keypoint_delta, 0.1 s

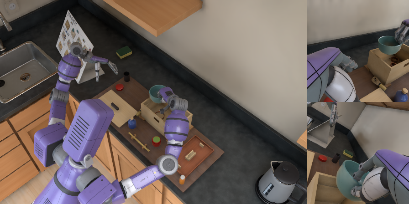R 54 1374 1086, -15 94 32, -32 -35 88, 0, tips 16 43 123, 25 57 125, 1 55 125, -10 43 55. L -255 1342 1229, 29 81 -51, -87 0 -49, 96, tips 15 12 123, 21 -106 124, 4 -106 125, -13 -107 122. Base. Camera 1596, 0 79 61, 100 -1 0

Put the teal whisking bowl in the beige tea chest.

R512500491497500499494500498t500527486i495483492m504485491r500500500 L500500500
